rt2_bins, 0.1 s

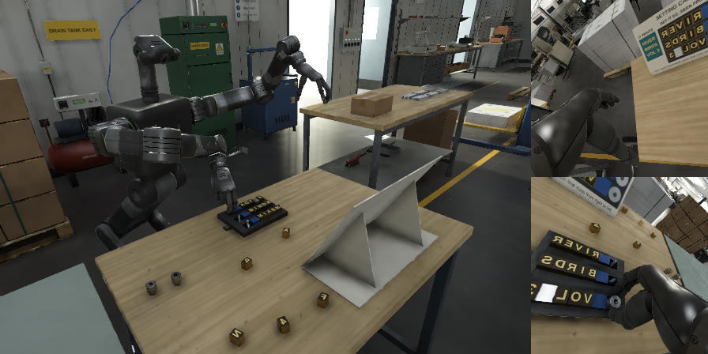R 394 -64 48, 0 0 -100, 74 -68 0, 27, tips 14 25 124, 24 66 125, 6 67 126, -10 43 57, -22 42 51. L 540 339 356, 0 0 -100, -100 1 0, 96, tips 15 12 123, 21 -106 124, 4 -106 125, -13 -107 122, -28 -104 102. Base. Camera 981 -852 612, -44 79 -42, 88 47 -4

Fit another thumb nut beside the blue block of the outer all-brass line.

0 129 125 137 128 128 135 151 128 129 128 128 128 128 128 128 128 128 128 131 129 127 130 128 128 128 128 128 128 0 128 128 128 128 128 128 128 128 128 128 128 128 128 128 128 128 128 128
